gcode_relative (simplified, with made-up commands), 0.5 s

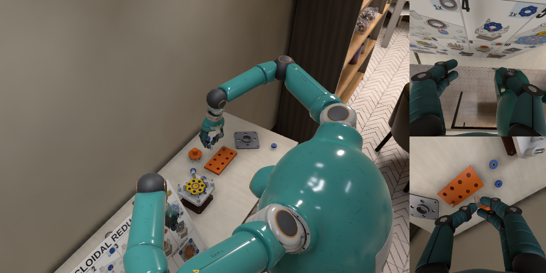R 465 -140 147, 12 -1 -99, 54 84 6, 1, tips 0 -9 146, 12 12 148, -12 5 146. L 313 322 218, -2 0 -100, 0 -100 0, 73, tips 0 46 146, 12 -44 147, -12 -45 147. Base. Camera -82 642 1082, 43 -59 -69, -82 -58 -2

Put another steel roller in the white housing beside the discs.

T1 G91 G1 X-5.1 Y116.2 Z11.7 A0.0 B-0.2 C12.5 S0.0
T2 G91 G1 X0.0 Y0.0 Z0.0 A0.0 B0.0 C0.0 S73.0
